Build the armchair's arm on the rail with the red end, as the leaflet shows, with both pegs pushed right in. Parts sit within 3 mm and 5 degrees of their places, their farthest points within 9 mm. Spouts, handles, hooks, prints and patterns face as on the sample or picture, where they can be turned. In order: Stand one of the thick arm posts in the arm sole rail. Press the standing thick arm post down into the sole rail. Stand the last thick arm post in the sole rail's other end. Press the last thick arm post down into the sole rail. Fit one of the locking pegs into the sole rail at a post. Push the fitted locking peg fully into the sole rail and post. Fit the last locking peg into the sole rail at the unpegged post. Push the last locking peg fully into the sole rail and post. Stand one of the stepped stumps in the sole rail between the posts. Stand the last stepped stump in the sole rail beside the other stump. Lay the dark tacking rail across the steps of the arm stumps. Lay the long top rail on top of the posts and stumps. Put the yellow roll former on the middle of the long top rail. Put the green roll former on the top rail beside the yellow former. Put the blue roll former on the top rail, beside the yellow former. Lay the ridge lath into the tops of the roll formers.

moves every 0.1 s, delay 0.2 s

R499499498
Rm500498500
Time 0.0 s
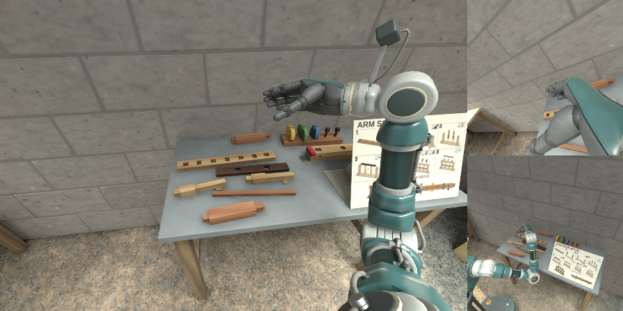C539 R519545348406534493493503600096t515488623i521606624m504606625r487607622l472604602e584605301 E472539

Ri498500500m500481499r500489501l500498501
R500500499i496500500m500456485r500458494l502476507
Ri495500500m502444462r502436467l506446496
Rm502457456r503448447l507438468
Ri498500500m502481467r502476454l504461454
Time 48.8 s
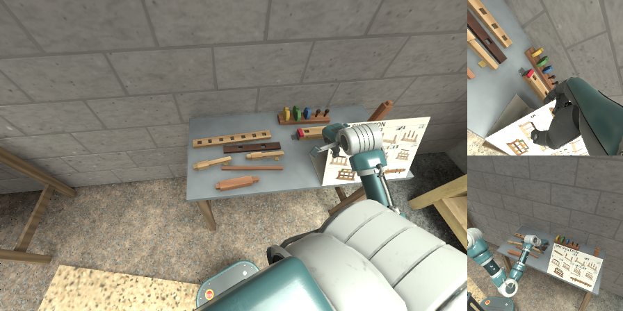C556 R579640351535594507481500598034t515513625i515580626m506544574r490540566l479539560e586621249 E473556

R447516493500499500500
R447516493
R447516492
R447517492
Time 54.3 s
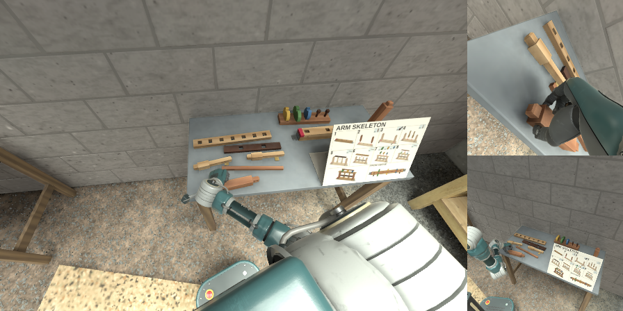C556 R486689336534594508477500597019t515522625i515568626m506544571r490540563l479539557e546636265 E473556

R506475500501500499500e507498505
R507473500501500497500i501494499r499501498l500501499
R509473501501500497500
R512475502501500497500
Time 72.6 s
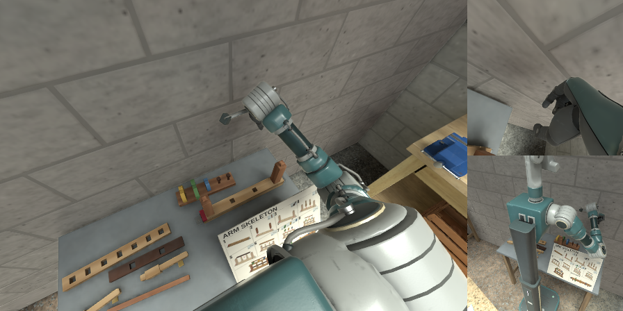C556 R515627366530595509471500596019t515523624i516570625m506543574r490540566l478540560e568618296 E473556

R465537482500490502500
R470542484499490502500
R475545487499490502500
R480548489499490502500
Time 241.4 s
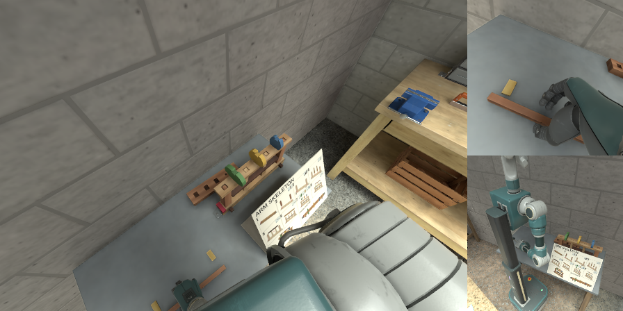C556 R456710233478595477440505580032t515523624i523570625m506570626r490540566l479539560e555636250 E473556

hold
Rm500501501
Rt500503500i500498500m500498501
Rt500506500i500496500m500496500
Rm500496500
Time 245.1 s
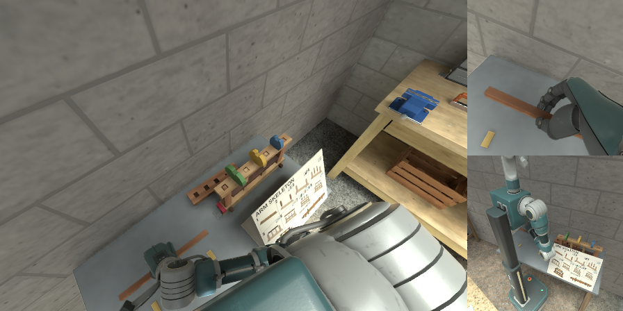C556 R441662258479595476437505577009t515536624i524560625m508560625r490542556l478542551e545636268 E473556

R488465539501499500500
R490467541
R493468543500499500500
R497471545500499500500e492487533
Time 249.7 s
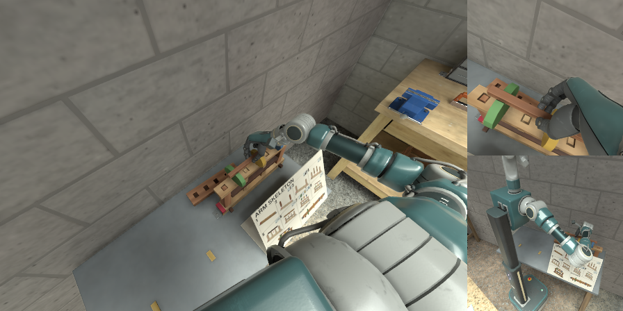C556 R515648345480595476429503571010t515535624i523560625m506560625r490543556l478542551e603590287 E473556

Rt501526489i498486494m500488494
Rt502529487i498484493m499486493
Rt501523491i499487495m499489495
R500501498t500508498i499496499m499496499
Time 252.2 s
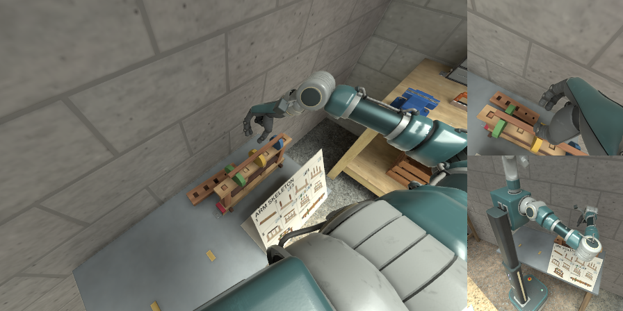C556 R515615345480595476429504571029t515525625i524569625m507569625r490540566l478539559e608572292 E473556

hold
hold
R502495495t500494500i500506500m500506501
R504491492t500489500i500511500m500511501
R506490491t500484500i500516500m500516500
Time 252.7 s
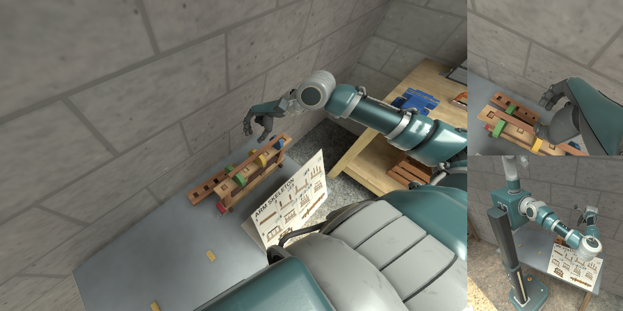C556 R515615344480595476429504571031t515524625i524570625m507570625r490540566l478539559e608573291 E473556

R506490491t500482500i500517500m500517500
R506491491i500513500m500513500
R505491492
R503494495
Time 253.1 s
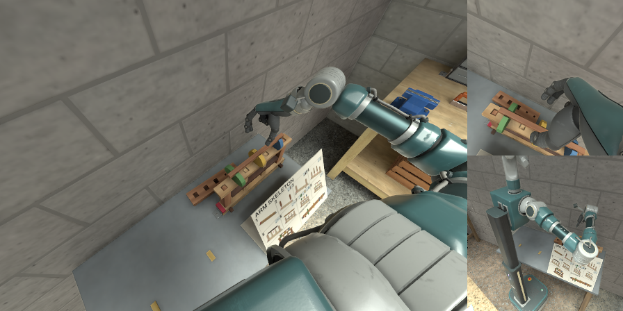C556 R518611341480595476429503571069t515505625i524589626m507589626r490540566l478539559e609578286 E473556

hold
Rt500499500
hold
hold
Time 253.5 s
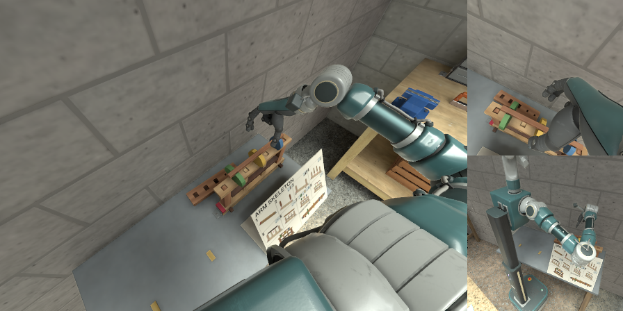C556 R519609340480595476429503570075t515502625i524592625m507592626r490540566l478539559e609579285 E473556

hold
hold
hold
hold
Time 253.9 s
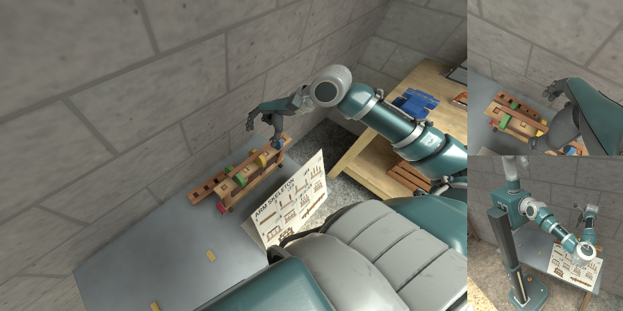C556 R519609340480595476429504570075t515501625i524592625m507592626r490540566l478539559e609579285 E473556

hold
hold
hold
hold
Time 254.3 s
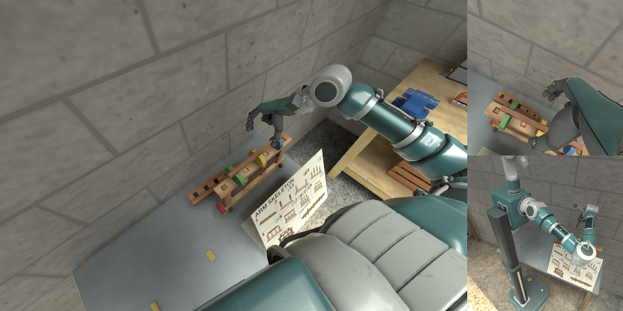C556 R519609340480595476429504570075t515501625i524592625m507592626r490540566l478539559e609579285 E473556

done
